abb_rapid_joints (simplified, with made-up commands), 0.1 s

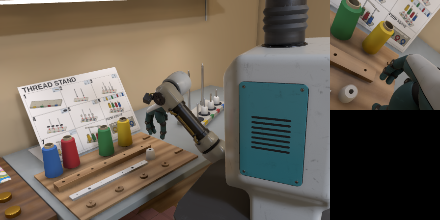R joints 18 9 122 -4 -104 20, 462 -301 87, 0 0 -100, 93 -37 0, 44, tips 15 17 124, 24 76 125, 7 76 125, -10 41 66, -22 39 59. Torso joints 332. Base. Camera -82 506 523, 50 -80 -34, -85 -52 -5
MoveAbsJ [18.4,9.4,122.4,-4.4,-103.6,19.8], v10, fine, tool0;
g_MoveTo 43.9;
Set_thumb [15.1,17.3,124.5];
Set_index [24.1,76.1,125.4];
Set_middle [6.8,76.2,125.3];
Set_ring [-10.2,40.5,65.7];
Set_little [-21.7,38.9,59.3];
Set_torso [332.2];
Set_base [0.0,0.0,0.0];

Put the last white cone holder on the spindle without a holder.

MoveAbsJ [18.3,0.9,122.0,-9.6,-101.7,11.9], v400, fine, tool0;
g_MoveTo 44.0;
Set_thumb [15.2,17.1,124.5];
Set_ring [-10.3,40.3,64.8];
Set_little [-21.4,38.8,59.4];
